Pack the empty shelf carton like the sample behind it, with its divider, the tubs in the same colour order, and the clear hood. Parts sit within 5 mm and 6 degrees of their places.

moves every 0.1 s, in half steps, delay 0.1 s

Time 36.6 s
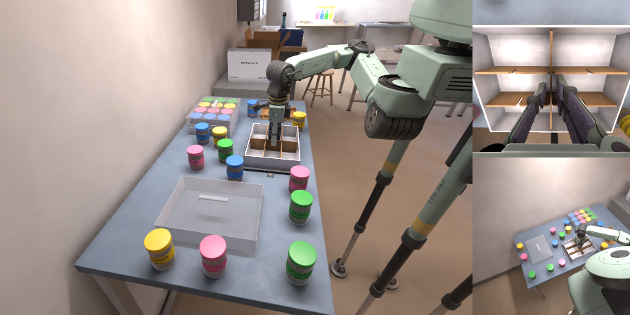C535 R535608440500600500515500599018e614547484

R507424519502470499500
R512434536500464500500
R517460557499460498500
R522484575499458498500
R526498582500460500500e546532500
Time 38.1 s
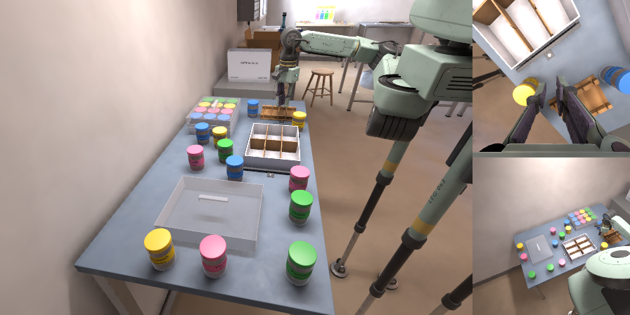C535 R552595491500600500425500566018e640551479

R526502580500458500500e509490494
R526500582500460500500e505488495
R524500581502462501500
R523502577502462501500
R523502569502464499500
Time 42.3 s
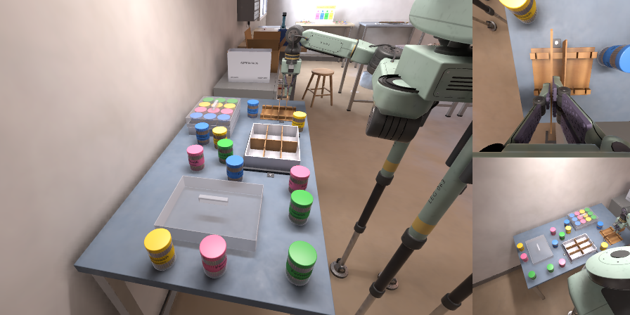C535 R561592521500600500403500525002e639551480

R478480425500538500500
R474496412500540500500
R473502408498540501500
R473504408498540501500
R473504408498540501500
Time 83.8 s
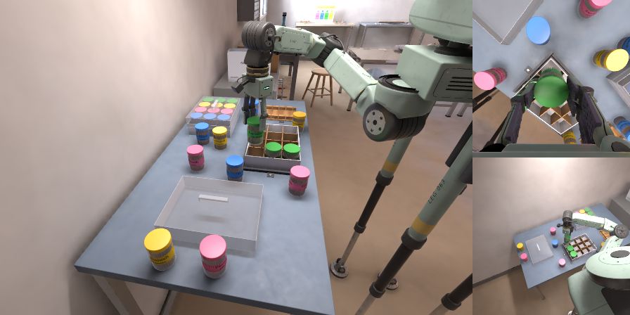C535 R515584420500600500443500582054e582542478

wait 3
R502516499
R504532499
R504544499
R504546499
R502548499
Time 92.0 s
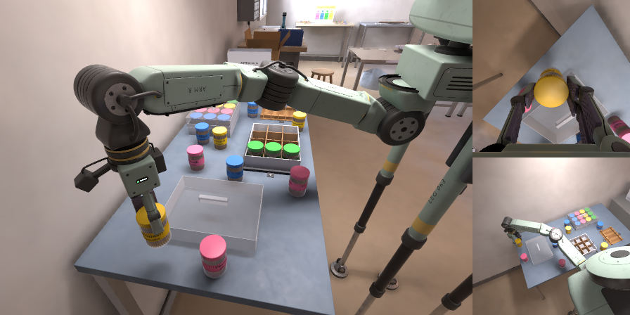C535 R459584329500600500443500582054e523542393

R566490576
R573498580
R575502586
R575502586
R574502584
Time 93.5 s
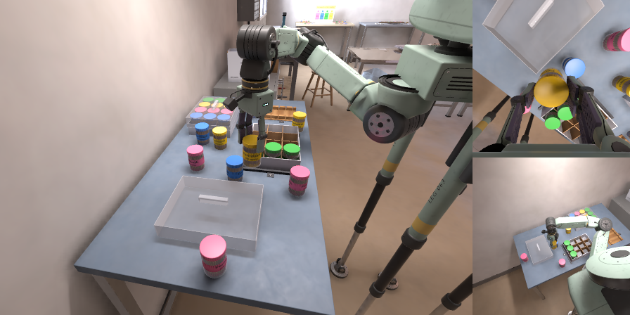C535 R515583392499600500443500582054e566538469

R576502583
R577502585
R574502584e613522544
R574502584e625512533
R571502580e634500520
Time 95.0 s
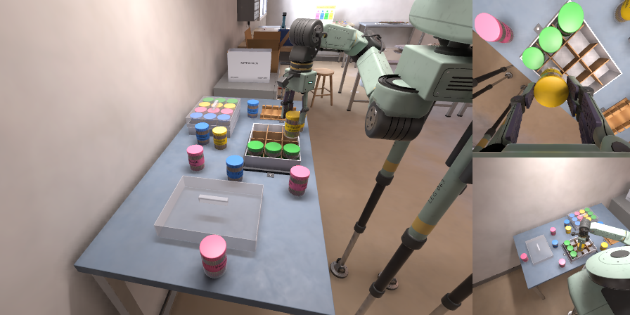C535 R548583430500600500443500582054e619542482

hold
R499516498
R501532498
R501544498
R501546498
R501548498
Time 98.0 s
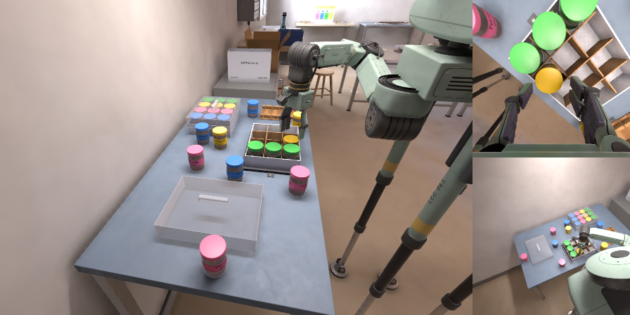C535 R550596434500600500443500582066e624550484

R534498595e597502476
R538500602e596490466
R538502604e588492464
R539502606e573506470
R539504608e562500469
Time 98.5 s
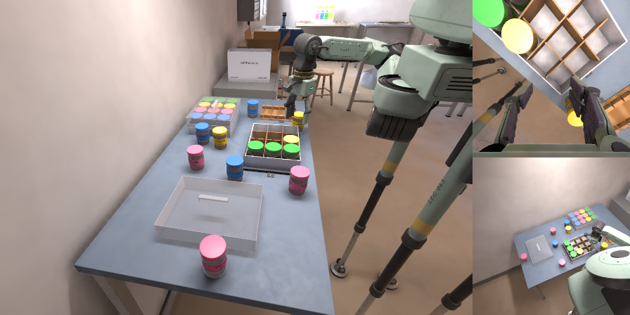C535 R560596459500600499443501582066e647550476

R536504602e552490470
R532502589e536494478
R525500570
R518502551
R510502530
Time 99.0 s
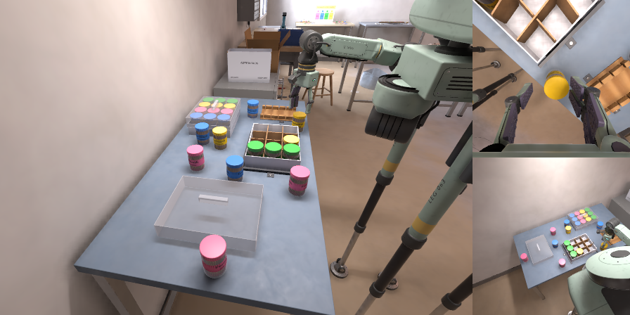C535 R567596480500600499443501582066e656551471

R505500517
hold
R501500502
R500500500
hold
hold
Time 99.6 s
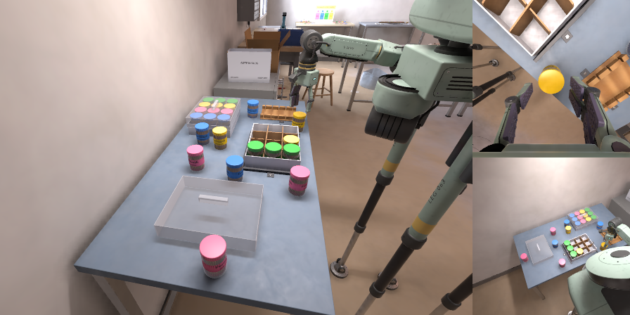C535 R568596482500600500443500582066e656551471

hold
R500514500
R500528500
R500542500
R500546500
R500540500
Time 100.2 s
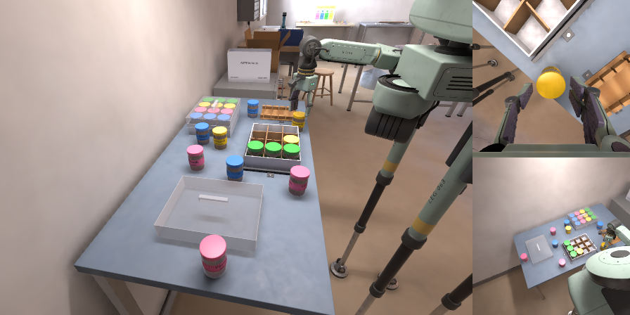C535 R568604482500600500443500582066e657555472

R500526500
R500514500
R500506500
hold
hold
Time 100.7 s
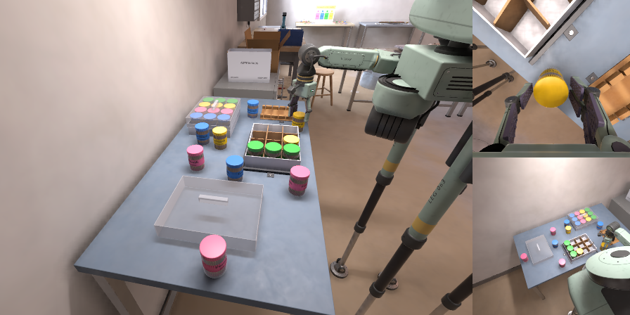C535 R568608482500600500443500582066e657557472

R500500500500500500486
hold
hold
hold
hold
hold
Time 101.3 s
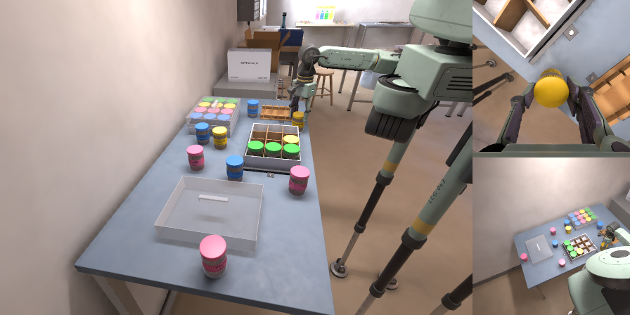C535 R568608482500600500443500582054e657557472

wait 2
R500484500
R500462500
R500428500
R499404498
R495398491
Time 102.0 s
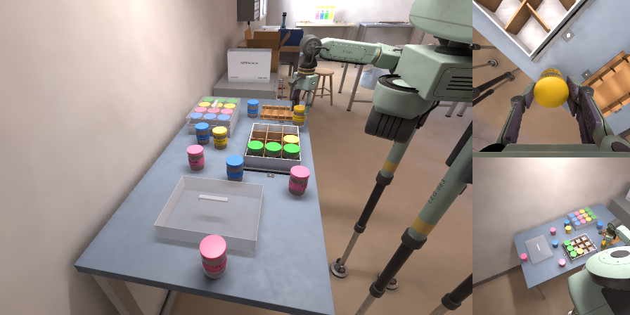C535 R568595482500600500443500582054e656551471

R487414481
R467446455
R449476427
R439496411
R435502404e437460513
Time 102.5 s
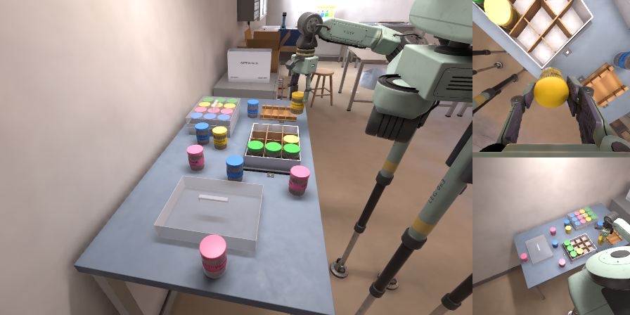C535 R559582469500600500443500582054e647540473

R432504402e425476522
R432504402e411492530
R433504404e404494528
R435502404e395502526
R445502417e405500517
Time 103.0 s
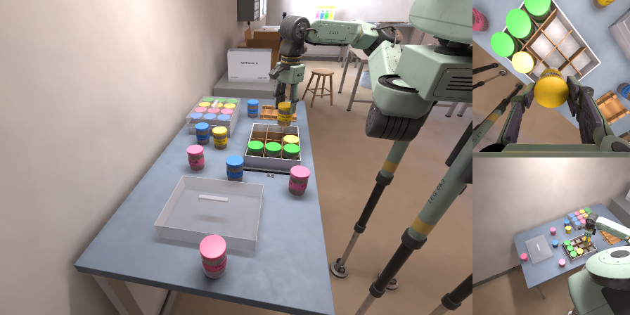C535 R542583444501600500443500582054e624536479

R452502430e419494507
R467502453e447494502
R479500468e460506505
R490500484e475516509
R494500493e484520509
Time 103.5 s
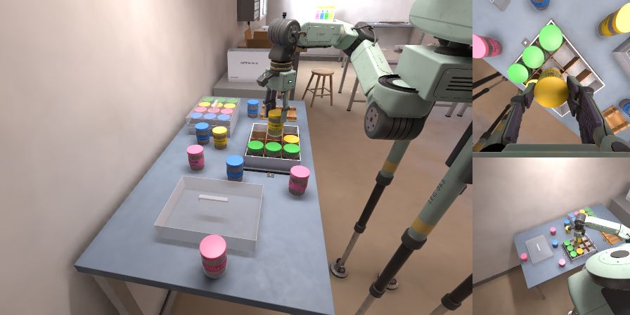C535 R534583432500600500443500582054e609536480

Re491516506
hold
hold
hold
hold
R502516499
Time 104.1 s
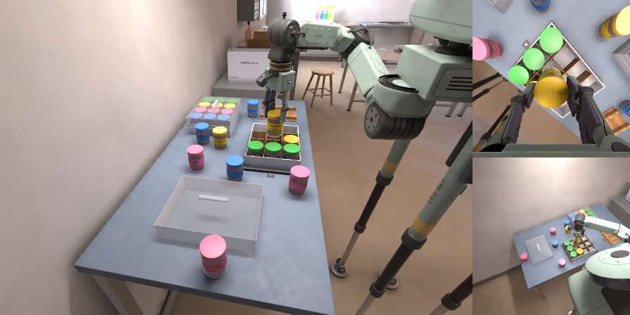C535 R533584432500600500443500582054e608538481

R502532499
R502544499
R502546499
R502546499
R500548500
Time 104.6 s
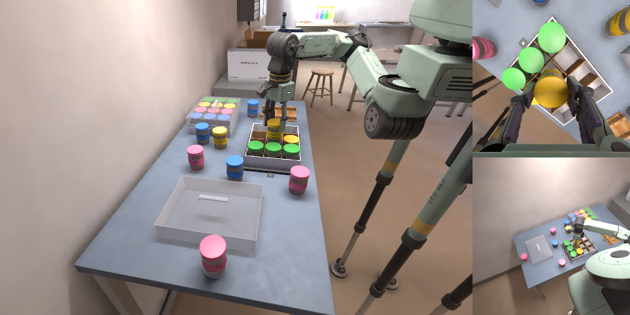C535 R534594432500600500443500582054e608542483

R500554500
R500558500
R500548500
R500532500
R500516500
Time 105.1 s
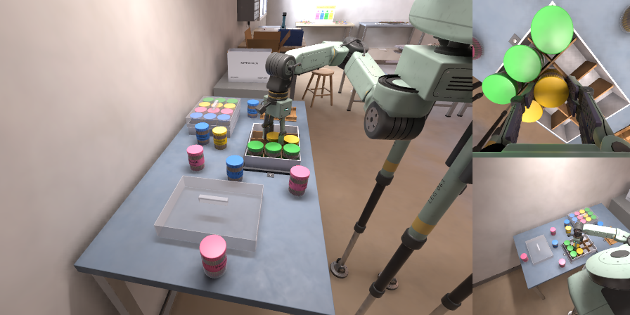C535 R534606432500600500443500582054e607548484

R500508500
hold
hold
R500502500500500500512
hold
hold
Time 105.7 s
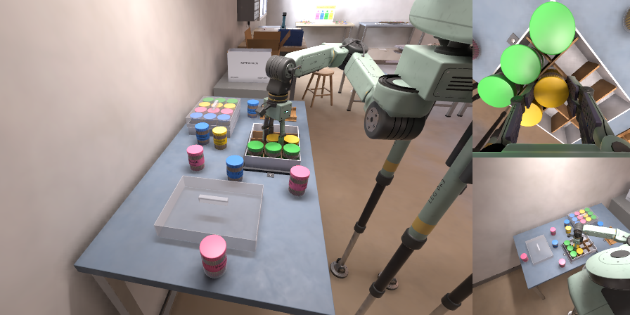C535 R534607432500600500443500582056e607548484

hold
R500500500
hold
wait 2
R500484500
R498468501
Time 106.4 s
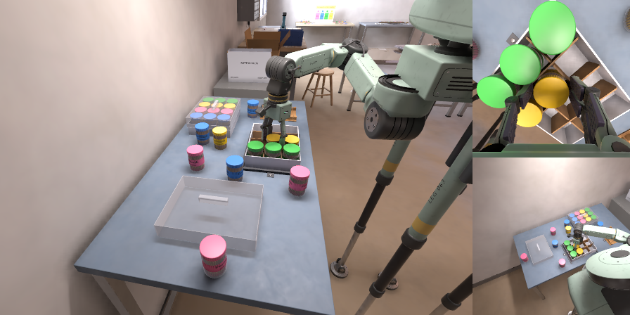C535 R534607432500600500443500582066e607548484

R495448503500502500500
R487442506500504500500
R460456513500506500500
R431478523500508500500
R411496530500508500500
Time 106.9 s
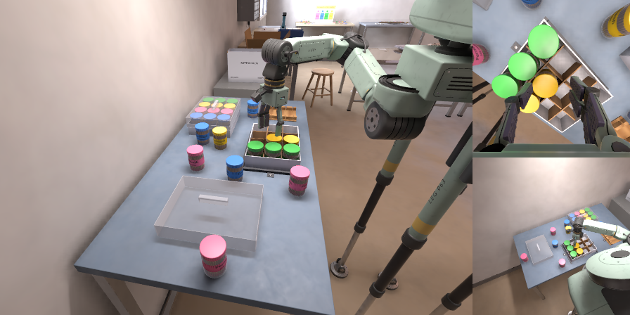C535 R526595435500600500446500584066e602543483

R399502533500510500500
R395504534500510500500
R397504534502510501500
R398504536502510501500
R401504533501508502500
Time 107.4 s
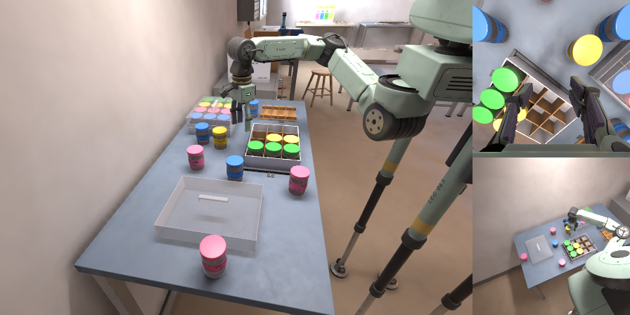C535 R500596443501600500454501589066e582543479

R417504529501508502500
R433502522
R455502516503504503500
R470502510
R483502507501502502500
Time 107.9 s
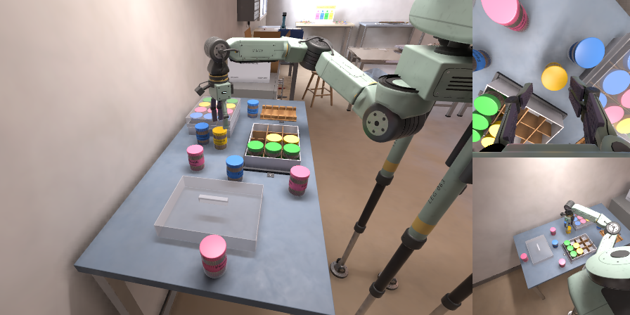C535 R484596449500600500458500591066e570544474

hold
R498500501
hold
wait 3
R500514500
R500528500
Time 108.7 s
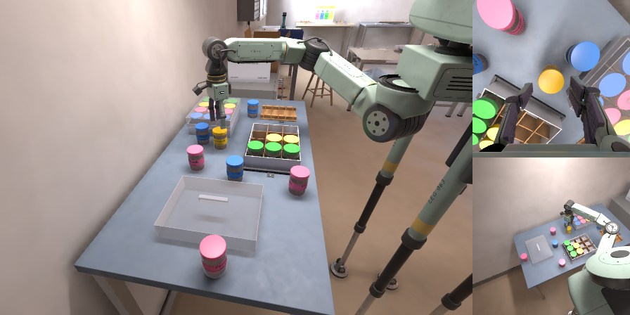C535 R483597449500600500458500591066e570545474

R500542500
R500546500
R500540500
R500528500
R500514500
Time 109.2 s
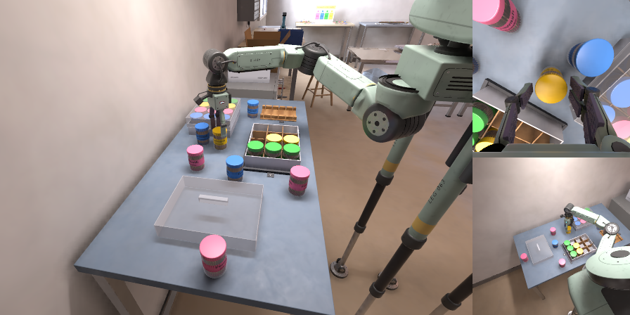C535 R483607449500600500458500591066e570549476

R500506500
hold
R500500500500500500486
R500500500
hold
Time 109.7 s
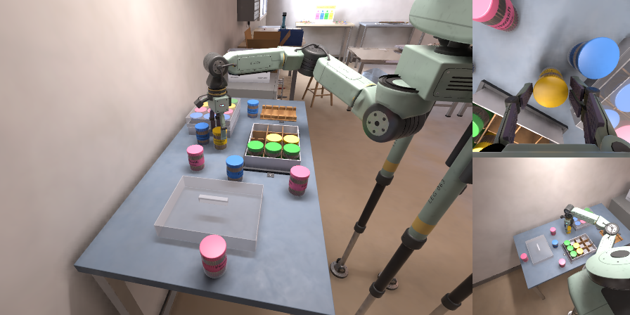C535 R483608449500600500458500591065e569550476

hold
hold
hold
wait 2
R500482500
R500460500
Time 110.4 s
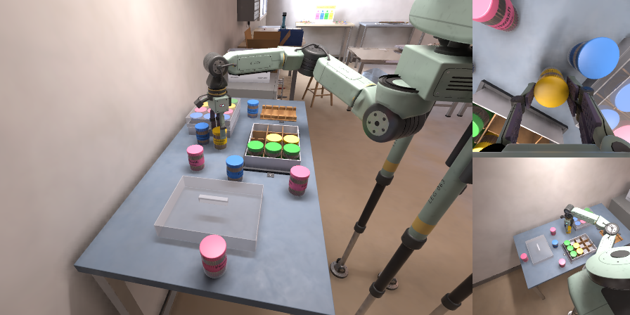C535 R483608449500600500458500591054e570549476

R500428500
R502402499
R509400495500496500500
R524414489500492500500
R554446479500490500500
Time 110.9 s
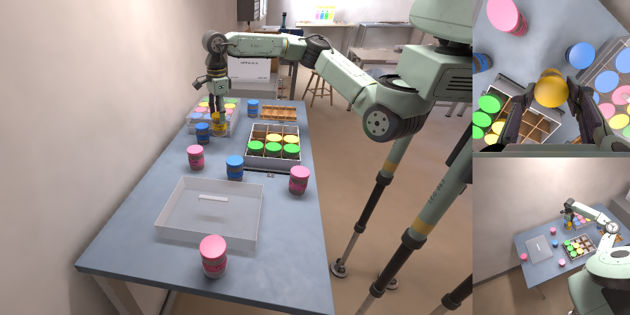C535 R484587448500600500456500590054e571539473

R584478467500488500500
R602498462499488498500
R605504459499488498500
R595506462499488498500
R580506468499490498500
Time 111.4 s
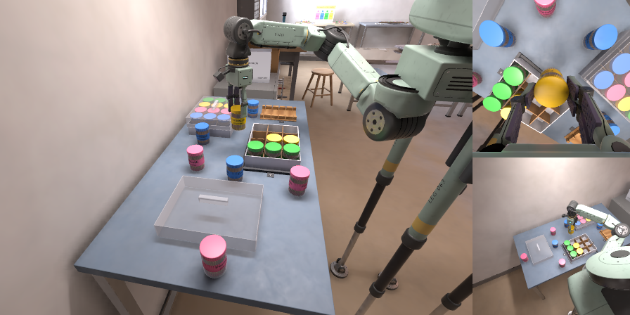C535 R507583439499600501447499585054e589537478

R556504479499494498500
R536504486498496499500
R521502492
R510502497499498498500
R502500499
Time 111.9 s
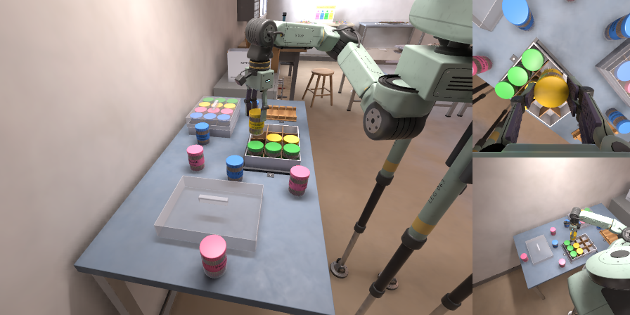C535 R518583435499600500443500582054e596537480

hold
R500500500
hold
hold
R502516499
R504532499
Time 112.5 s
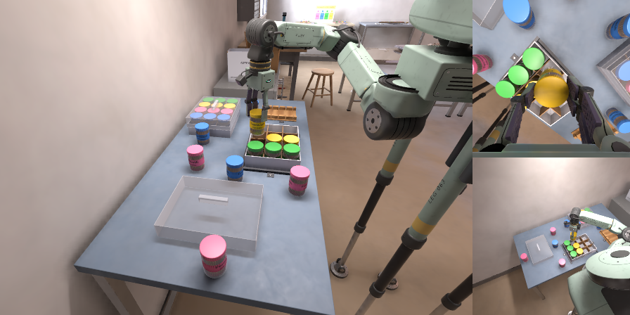C535 R518584435500600500443500582054e596537480

R504544499
R501546498
R499550498
R499550498
R500554500
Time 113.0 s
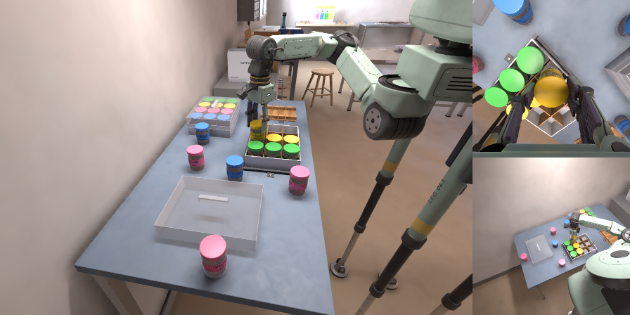C535 R519597435500600500443500582054e595543482

R500554500
R500546500
R500534500
R502518499
R500508500
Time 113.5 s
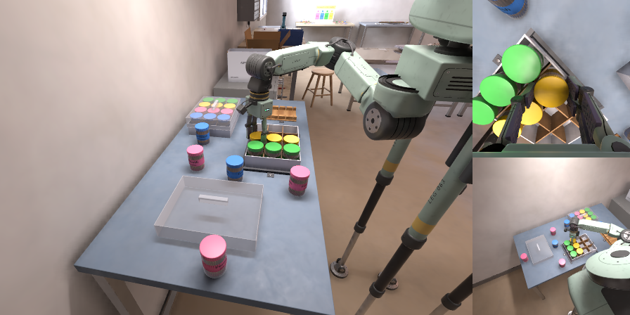C535 R519607435500600500443500582054e595547483

R500502500
hold
hold
R500504500500500500512
hold
R500502500
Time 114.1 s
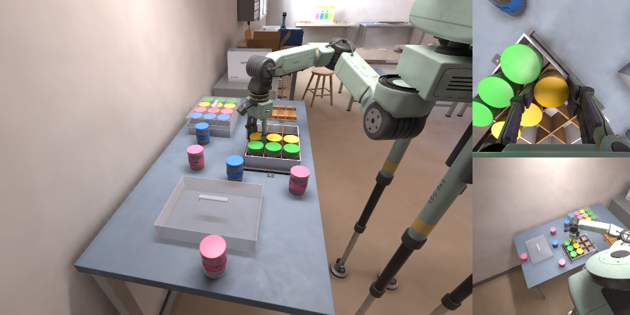C535 R519608435500600500443500582061e595547483

hold
hold
hold
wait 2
R500482500
R498464501
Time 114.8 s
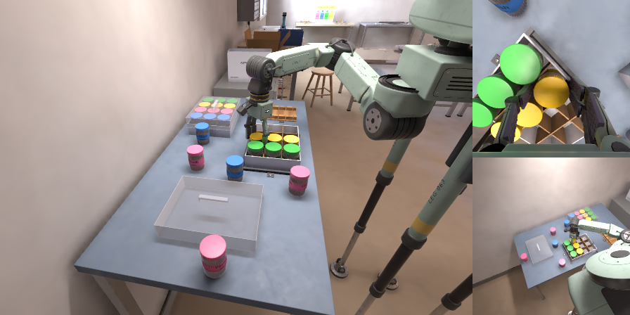C535 R519607435500600500443500582066e595547483

R493446498
R482442494
R454458483
R424482473
R401500464
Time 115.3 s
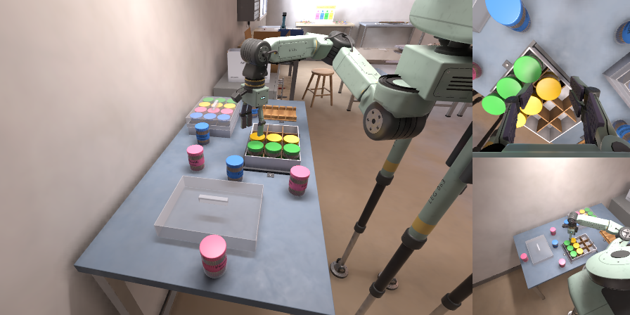C535 R510595432500600500443500582066e586541479

R395502462
R392502461
R390502461
R390504461
R395506464
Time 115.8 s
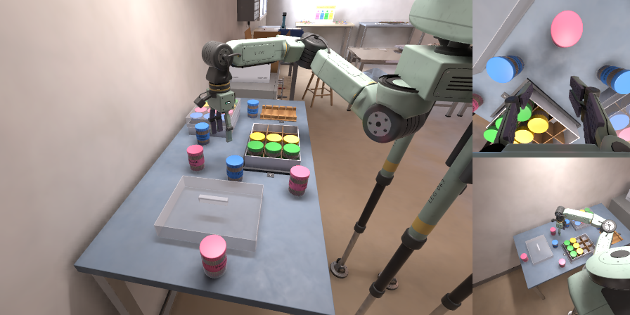C535 R482596422501600500443501582066e559542467

R411504468
R425502475
R448502483
R466502488
R482502494
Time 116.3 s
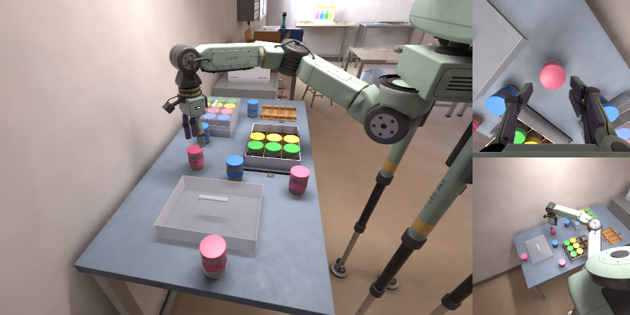C535 R465596416501600500443500582066e545544456

hold
hold
R500500500
hold
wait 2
R500514500
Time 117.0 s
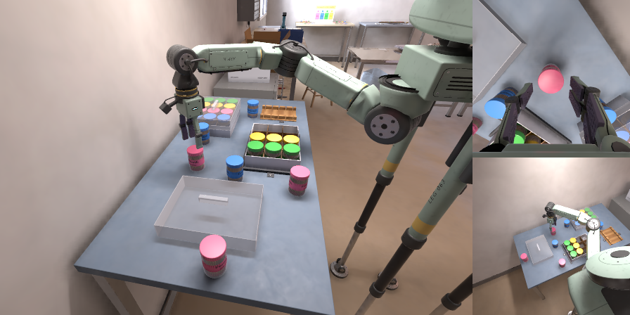C535 R464596415500600500443500582066e545544455

R499530498
R499544498
R500546500
R501538502
R500528500
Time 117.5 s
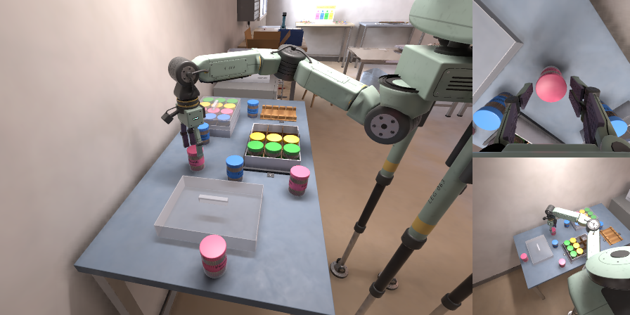C535 R464606415500600500443500582066e544549457

R500514500
R500506500
hold
hold
R500500500500500500486
hold
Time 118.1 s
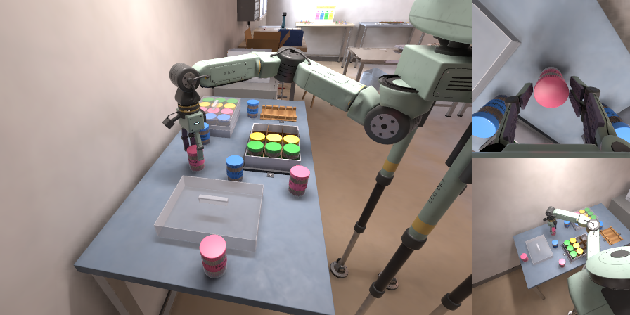C535 R464608415500600500443500582066e544549457

hold
hold
hold
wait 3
R500484500
R500464500
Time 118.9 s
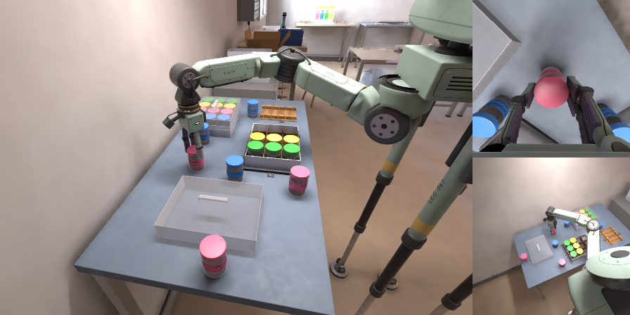C535 R464607415500600500443500582054e544549457

R500432500
R500410500
R507400502
R518412506
R546440517
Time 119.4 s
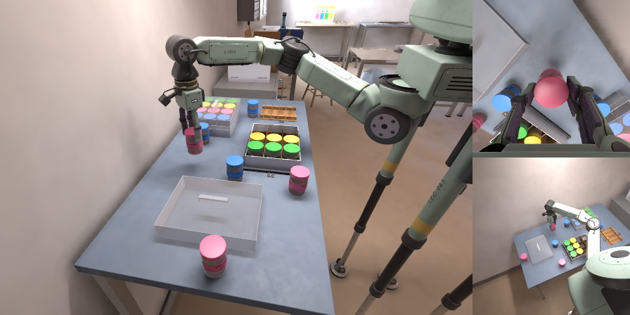C535 R466586416500600500443500582054e546539454

R575470525
R596492534
R605500536
R607504537
R609504537
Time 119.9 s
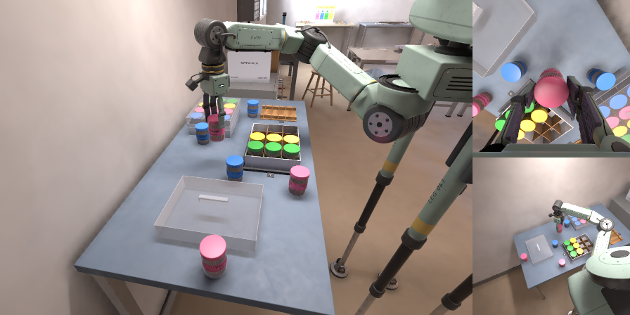C535 R489582424499600501443499582054e566535468

R609504537
R609504537
R607502536
R607502536
R609504537
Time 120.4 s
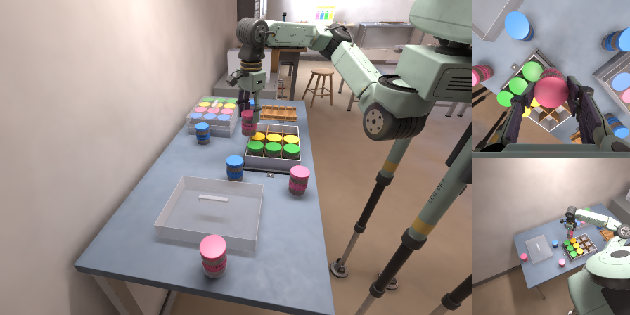C535 R516583433499600501443499582054e593536479

R609504537
R605502536
R604502534
R589502530
R571504525
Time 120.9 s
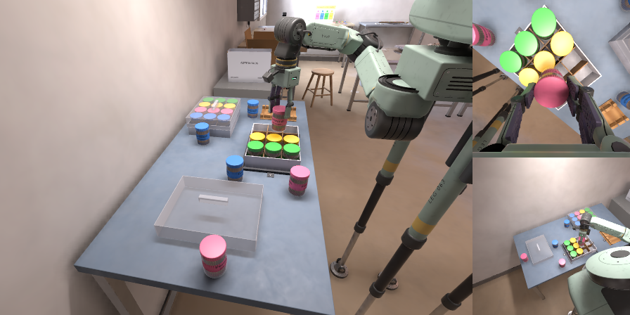C535 R543583442499600500443499582054e622543482

R550502518
R534502512e541502491
R516500506e528484488
R507500502e517478487
Re509486494
